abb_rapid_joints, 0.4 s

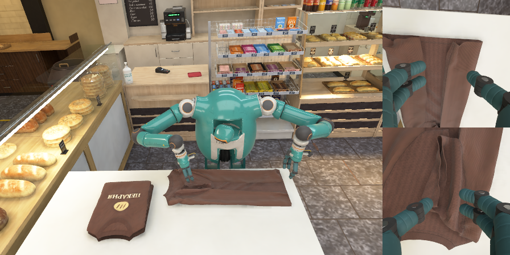R joints 43 67 -27 127 86 -93 49, 353 -219 946, 4 24 -97, 98 19 9, 35, tips 0 -27 145, 12 25 147, -12 25 147. L joints 45 72 -20 119 -87 103 52, 373 295 995, 1 -14 -99, 100 1 1, 55, tips 0 37 145, 12 -35 147, -12 -35 147. Torso joints 485. Base. Camera 1369 -116 1910, -84 -6 -54, -4 100 -5
T_ROB_R: MoveAbsJ [42.8,66.7,-27.3,127.5,85.9,-92.9,49.5], vmax, fine, tool0;
T_ROB_R: g_MoveTo 34.8;
T_ROB_R: Set_thumb [0.0,-26.6,145.5];
T_ROB_R: Set_index [11.5,25.2,146.5];
T_ROB_R: Set_middle [-11.5,25.5,146.6];
T_ROB_L: MoveAbsJ [44.6,72.5,-19.8,119.0,-87.3,102.9,51.8], vmax, fine, tool0;
T_ROB_L: g_MoveTo 54.7;
T_ROB_L: Set_thumb [0.0,36.5,145.2];
T_ROB_L: Set_index [11.5,-35.0,146.6];
T_ROB_L: Set_middle [-11.5,-35.5,146.9];
Set_torso [485.4];
Set_base [0.0,0.0,0.0];

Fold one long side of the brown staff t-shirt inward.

T_ROB_R: MoveAbsJ [47.3,62.4,-29.5,128.9,87.6,-96.1,68.1], vmax, fine, tool0;
T_ROB_R: g_MoveTo 35.0;
T_ROB_R: Set_thumb [0.0,-27.0,145.4];
T_ROB_R: Set_index [11.5,25.3,146.5];
T_ROB_R: Set_middle [-11.5,25.1,146.6];
T_ROB_L: MoveAbsJ [44.6,72.5,-19.8,119.1,-87.3,102.9,51.8], vmax, fine, tool0;
T_ROB_L: g_MoveTo 55.3;
T_ROB_L: Set_thumb [0.0,36.8,145.2];
T_ROB_L: Set_index [11.5,-35.4,146.7];
T_ROB_L: Set_middle [-11.5,-35.9,146.9];
Set_base [-0.1,-0.2,0.0];
